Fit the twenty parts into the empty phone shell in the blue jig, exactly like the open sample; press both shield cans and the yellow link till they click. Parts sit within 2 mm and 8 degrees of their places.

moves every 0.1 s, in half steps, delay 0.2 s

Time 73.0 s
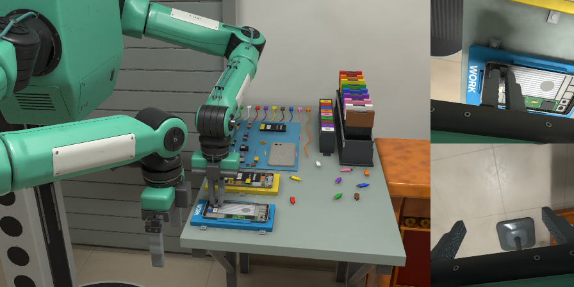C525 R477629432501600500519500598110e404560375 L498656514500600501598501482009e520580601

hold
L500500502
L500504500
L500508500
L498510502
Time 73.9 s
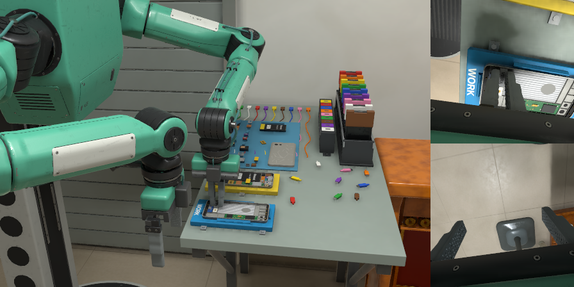C525 R477629432501600500519500598110e404560375 L498658514500600501598501482009e519581601

hold
L498500502500500500504
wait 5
L498496502
L498490502
L506488500
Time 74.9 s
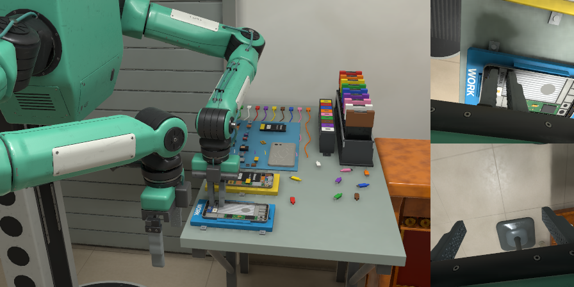C525 R477629432501600500519500598110e404560375 L498658514500600501598501483013e519581601

L516492496
L516498496
L508502498
L502506500
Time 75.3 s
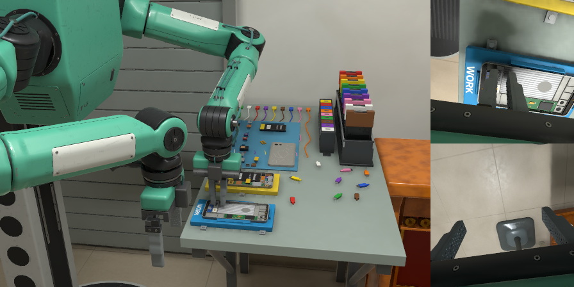C525 R477629432501600500519500598110e404560375 L500657514500600501598501482013e520580601

L498506502
L498504502
hold
L498496504
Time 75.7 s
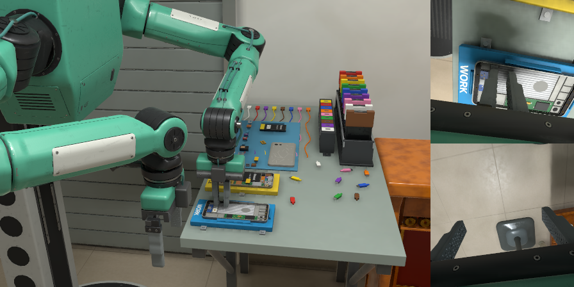C525 R477629432501600500519500598110e404560375 L501658513500600501598501482013e519581601

L498482504
L498478502
hold
hold
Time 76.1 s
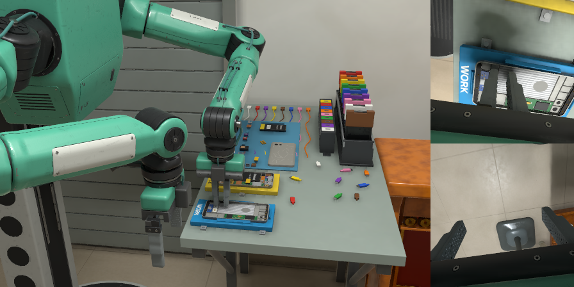C525 R477629432501600500519500598110e404560375 L501657514499600501598501482013e520580601

L500498502
hold
L502490512500504500514
L508478530500510500500
L517472556498516500500
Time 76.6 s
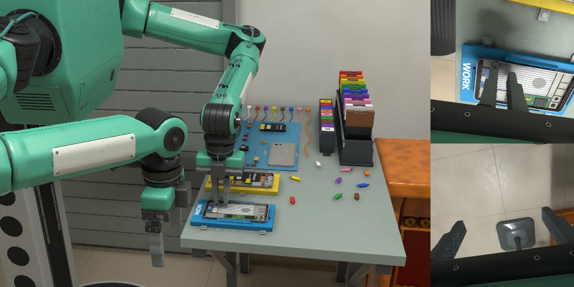C525 R477629432501600500519500598110e404560375 L501655513499600501598501482013e520579601

L527476584498526500500e499464582
L535484604500532500500e493460598
L539492610500536500500e485462606
L539496614500538500500
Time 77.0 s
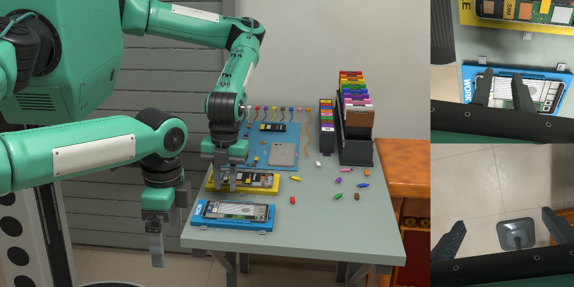C525 R477629432501600500519500598110e404560375 L504651524500600500596500470027e520574613

L537498614500536500500
L539498614500536500500
L539498614500538500500
L539498614500538500500e453466588
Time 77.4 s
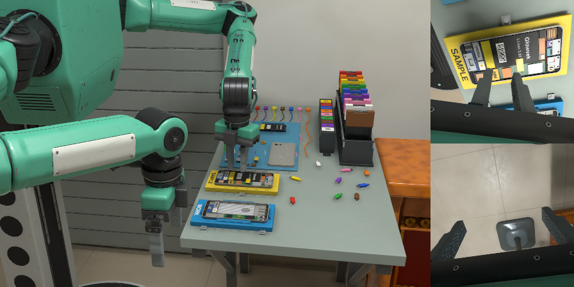C525 R477629432501600500519500598110e404560375 L513649548500600500584500446027e515567636

L539500614502536500500
L539500612502536498500
L539500614500538498500
L539500614500538500500
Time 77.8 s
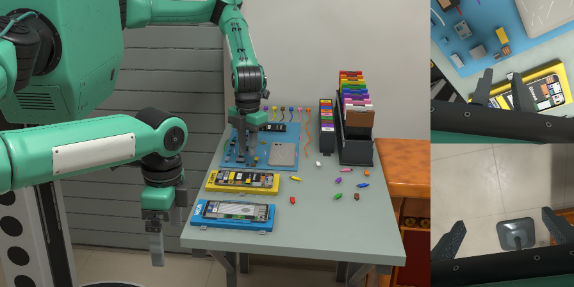C525 R477629432501600500519500598110e404560375 L521649572499600500567501425027e505560656

L537500614500536500500
L535506604500534500500e452488546
L531516590500530500500e466492530
L523530568502524498500
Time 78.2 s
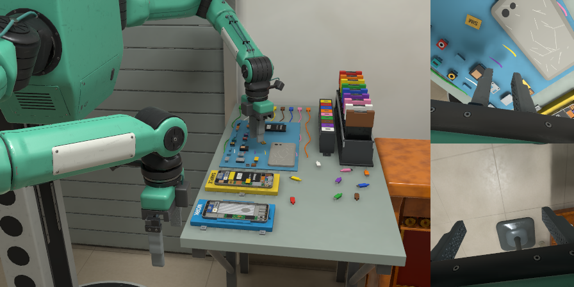C525 R477629433501600500519500598110e404560375 L530650596500600500544500410027e491557672

L514540544502516498500
L506536524500508500500
L502518510
hold
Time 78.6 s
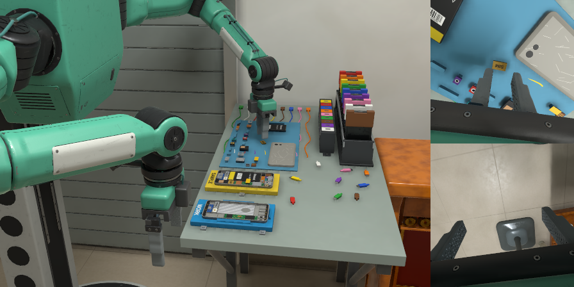C525 R477629433501600500519500598110e404560375 L535656612500600500528500404027e486557676

hold
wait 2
L500498498
L500498496
hold
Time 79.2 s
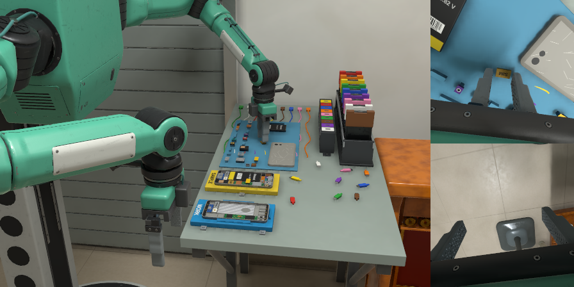C525 R477629433501600500519500598110e404560375 L535658613500600500527500404027e486558676

hold
hold
L496500502
L496502502
L496506500
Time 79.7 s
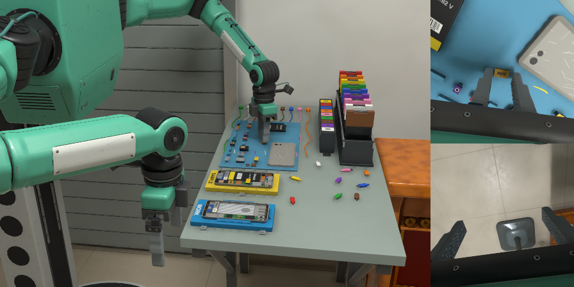C525 R477629433501600500519500598110e404560375 L536658612500600500527500404027e486558676

L498510500
L500510500
L500508502
hold
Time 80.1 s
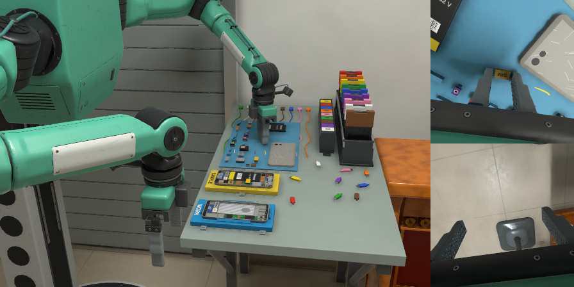C525 R477629433501600500519500598110e404560375 L535660612500600500527500404027e486558676

hold
hold
L498498500500500500497
L498498500500500500496
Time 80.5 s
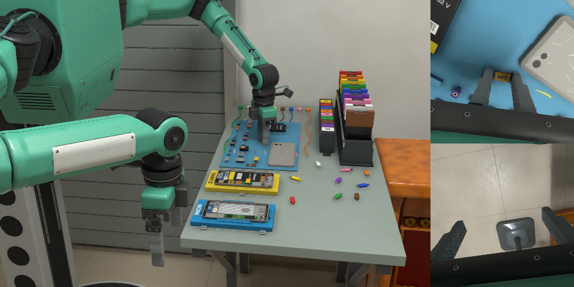C525 R477629433501600500519500598110e404560375 L535661613500600500527500404027e487559676

hold
L498498500500500498497
hold
L498498500500500500500
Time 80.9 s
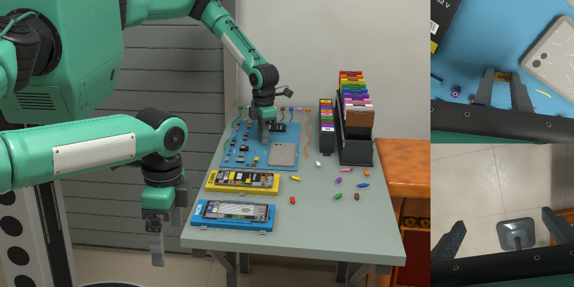C525 R477629433501600500519500598110e404560375 L535661612500600500527500404022e487559676

hold
hold
L498488500
L496474498500498500500
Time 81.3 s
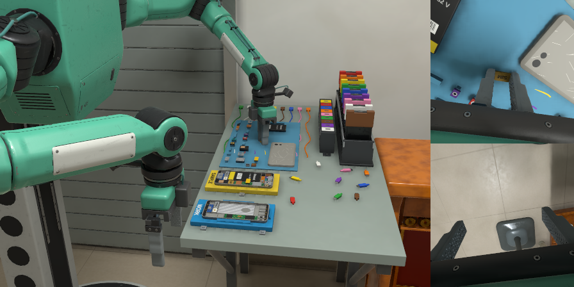C525 R477629433501600500519500598110e404560375 L535661612500600500527500404022e486559676

L492460480500486500500
L486454456500470500500
L475460424500448500500e532492474
L465470396500428500500e550498456
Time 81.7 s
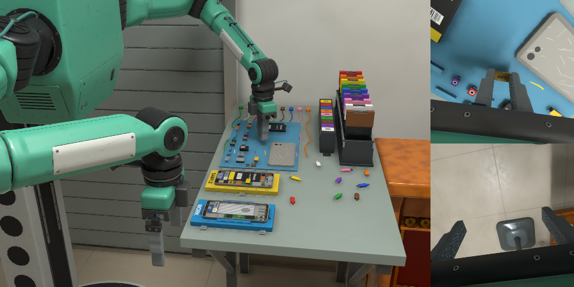C525 R477629433501600500519500598110e404560375 L534655610500600500533500406022e486558676

L459480380500416500500
L457490376500412500500
L457496374500412500500
L457498376500410502500e567530409
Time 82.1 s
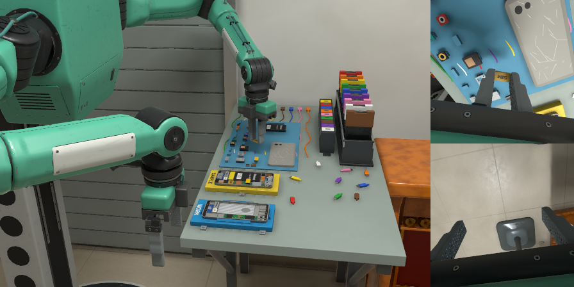C525 R477629433501600500519500598110e404560375 L527650587500600500577500436022e495558668

L457498376498410500500e561530405
L457498376498410500500e555534399
L457500376500410500500
L457500376500410500500
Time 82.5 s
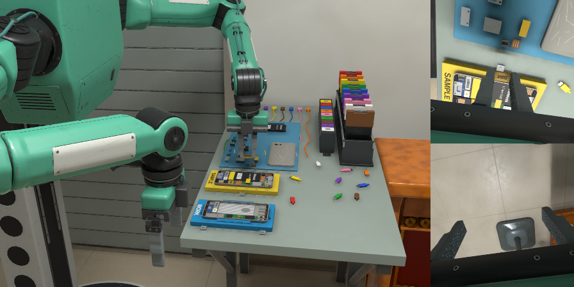C525 R477629432501600500519500598110e404560375 L519649560500600501600500496022e508564650

L457498376498410500500
L457498376498410500500e523546382
L457500378500410500500e515542378
L459502380500414500500e505544378
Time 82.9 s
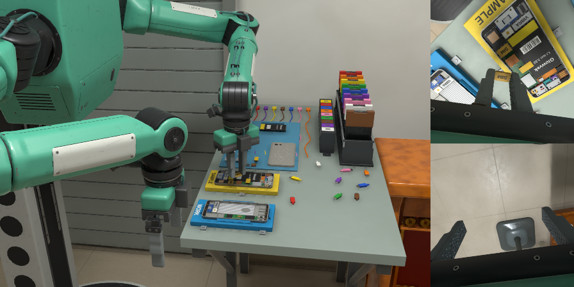C525 R477629432501600500519500598110e404560375 L510650533500600501582500558022e517574626

L463508394498422500500e495544394
L469516412498434500500
L479524440498454498500
L486530468498474498500
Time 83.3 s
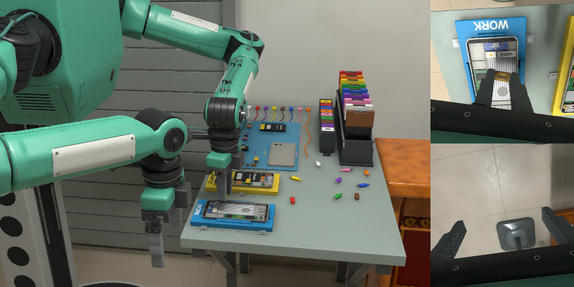C525 R477629432501600500519500598110e404560375 L502651509499600501534499594022e519583601

L494520488498488500500
L498506498
hold
hold
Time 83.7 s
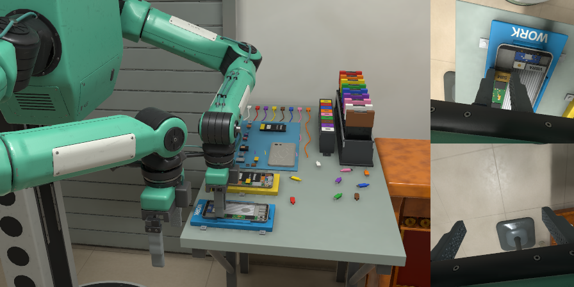C525 R477629432501600500519500598110e404560375 L500656502500600500517500599022e516589592

hold
hold
L500498506
hold
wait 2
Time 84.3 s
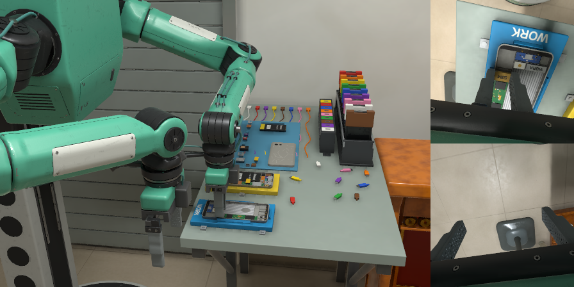C525 R477629432501600500519500598110e404560375 L500656502500600500517500598022e516589592

L498500500
L498502500
L498506502
L498506502
L498504502
